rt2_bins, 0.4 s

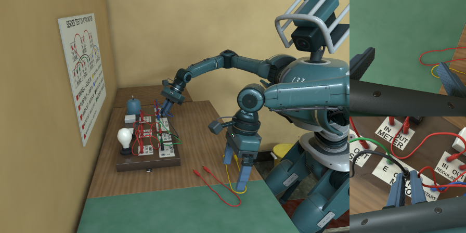R 594 -295 100, 56 22 -80, 65 -72 26, 11. L 443 358 173, 18 0 -98, 0 -100 0, 110. Base. Camera 641 956 595, -8 -92 -38, -99 10 -5

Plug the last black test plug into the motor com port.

0 138 130 125 176 132 115 254 128 128 128 128 128 128 0 128 128 128
